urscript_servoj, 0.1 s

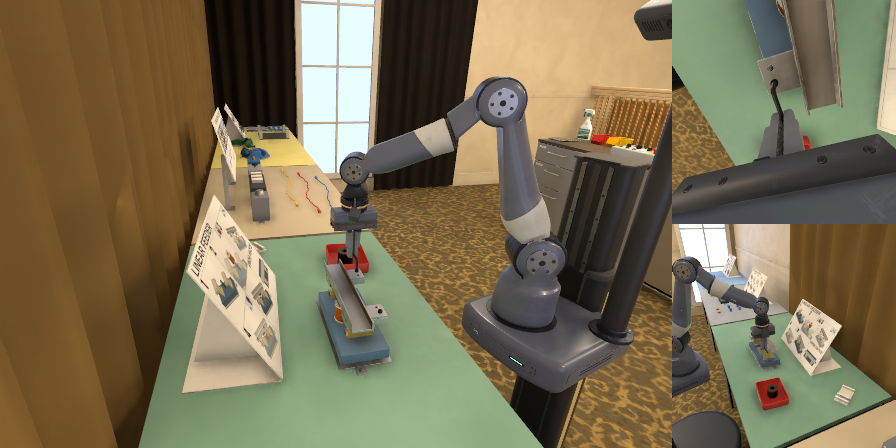R joints 39 27 87 0 66 65, 400 -274 140, 0 -1 -100, 97 -24 0, 4. Torso joints 492. Base. Camera 873 496 586, -45 -81 -38, -88 48 2
servoj([0.6767, 0.4710, 1.5098, -0.0052, 1.1550, 1.1377])
rq_move(246)
set_torso([0.492])
set_base([0.000, 0.000, 0.0000])

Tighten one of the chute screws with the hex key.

servoj([0.6798, 0.4574, 1.5311, -0.0063, 1.1488, 1.3008])
rq_move(255)
set_base([0.000, 0.000, -0.0001])
